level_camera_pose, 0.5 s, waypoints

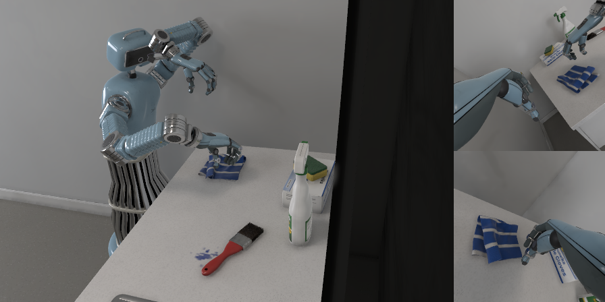R -73 675 1135, 1 100 -3, 80 1 60, 29, tips 17 67 126, 25 112 127, 7 112 127, -11 113 122, -28 115 106. L -153 535 1463, 0 100 -1, -92 0 40, 59, tips 16 -51 128, 25 -127 127, 7 -127 127, -11 -128 123, -27 -131 106. Camera 758, -4 49 87, 100 8 0
R482669534501600497580501560029t500500500i500500500m500500500r500500500l500500500 L462634616500600499408500540059t500500500i500500500m500500500r500500500l500500500

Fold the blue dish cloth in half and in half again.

R480672522500600500580500560029t500499500 L462634616500600500408500540060
